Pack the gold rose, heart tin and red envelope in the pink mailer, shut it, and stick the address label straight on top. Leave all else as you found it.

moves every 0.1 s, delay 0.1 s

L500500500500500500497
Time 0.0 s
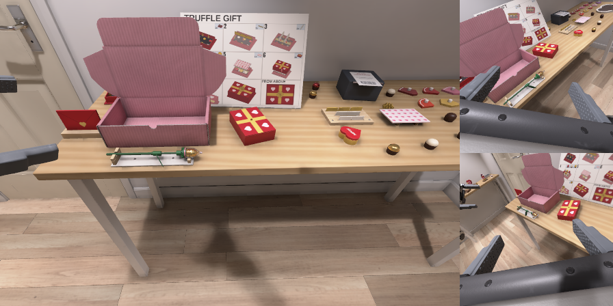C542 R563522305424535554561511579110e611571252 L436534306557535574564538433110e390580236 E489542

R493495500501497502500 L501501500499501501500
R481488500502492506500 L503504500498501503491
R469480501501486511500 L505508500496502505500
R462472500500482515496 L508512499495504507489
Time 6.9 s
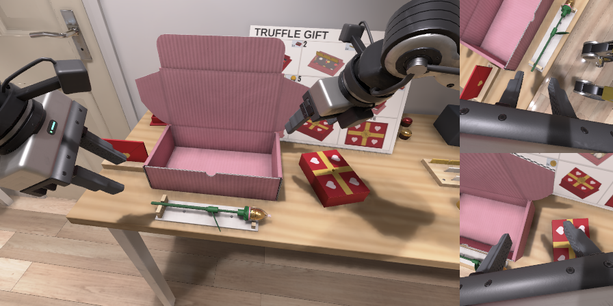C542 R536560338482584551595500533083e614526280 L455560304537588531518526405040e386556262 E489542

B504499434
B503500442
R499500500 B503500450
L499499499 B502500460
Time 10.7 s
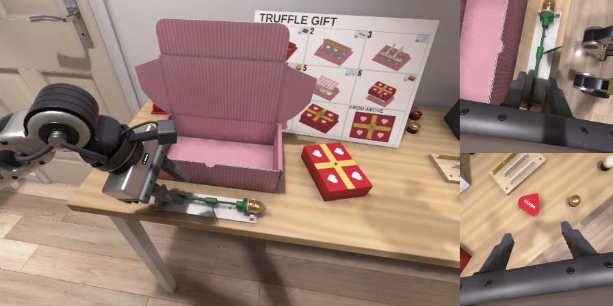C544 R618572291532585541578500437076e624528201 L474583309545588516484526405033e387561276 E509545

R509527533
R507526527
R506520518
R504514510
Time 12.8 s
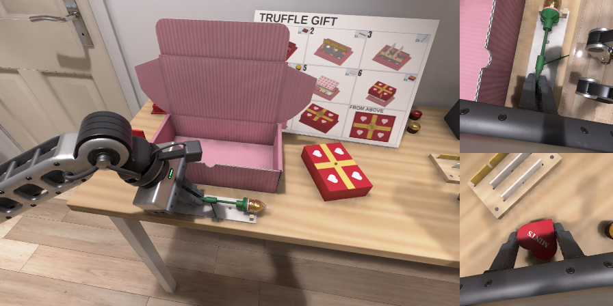C544 R626595309533586540577500437053e627531219 L481593311545588517485526404005e392568277 E509545

R500500500500500500490
R500500500500500500490
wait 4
R500493500 L500494500
R500485499 L500488499501500499500
R499475496 L500479499
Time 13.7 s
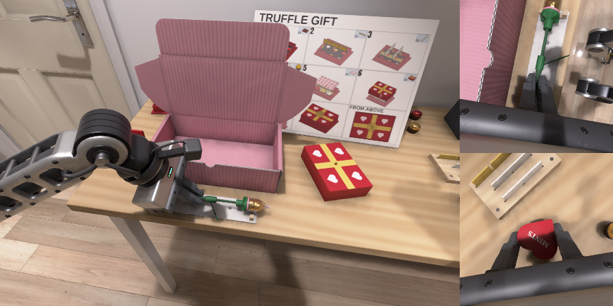C544 R626592309533586540577500437053e627530218 L481591310546587517485526405005e392567278 E509545

R499467493 L499473500
R499464491 L500469500
R499465491 L500470500
R499473493 L500477500
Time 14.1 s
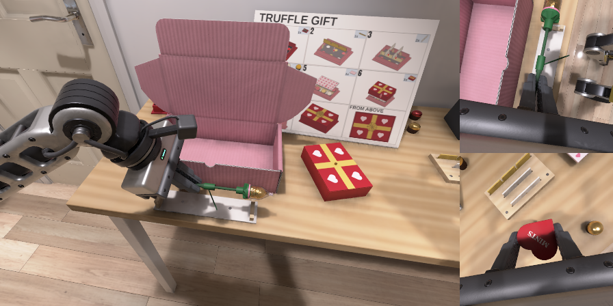C544 R625578305533585540577500437053e626528213 L481578310546587517485527405005e394563283 E509545

R499482495 L500485500
R500491498 L500492500
R500497499
hold
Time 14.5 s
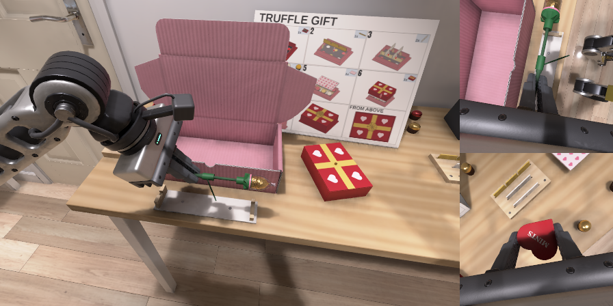C544 R625573304533586540577500437053e626528212 L481574310546587517485527405005e395562285 E509545

hold
R495497501 L501498506
R487493502 L502495513
R476488504500498500500 L503493522499500500500
R467486505500496500500 L503492529497500500500
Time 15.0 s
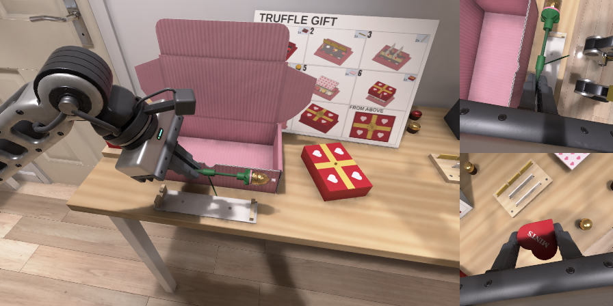C544 R621571304533586540578500437053e626528215 L481573314546587517485526405005e397561288 E509545

R458486507500493500500 L504494538495499499500
R451488508500489500500 L504498544493499499500
R447491509500486500500e500495527 L503506545491500499500e511498511
R446495509500484501500e498493529 L503515541492500499500e522502513
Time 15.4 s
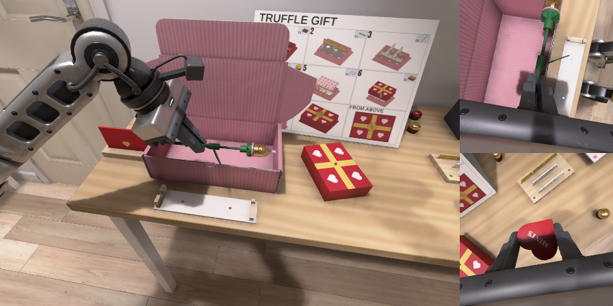C544 R602565307527585544585500448053e627527225 L483571331546588509486517403005e404559295 E509545

R445496508500483501500 L502528528495500500500
R445498508500482500500 L502540514497500500500
R445498508500482500500 L500542505
R445498508500482500500 L499536501
